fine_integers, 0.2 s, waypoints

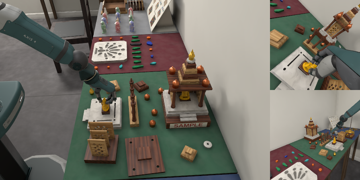R 542 63 101, -22 1 -98, 97 5 -22, 13, tips 15 33 124, 24 61 125, 7 61 124. Base. Camera 685 -630 766, -1 75 -66, 100 -2 -4
54167,6322,10059,-20431,-21515,2161,1302,1516,3298,12398,2427,6085,12493,659,6115,12387,0,0,0

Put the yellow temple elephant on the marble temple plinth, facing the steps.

54072,6284,9585,-20433,-21512,2165,0,1691,4524,12042,2265,5235,12202,611,5659,12200,-1,0,3
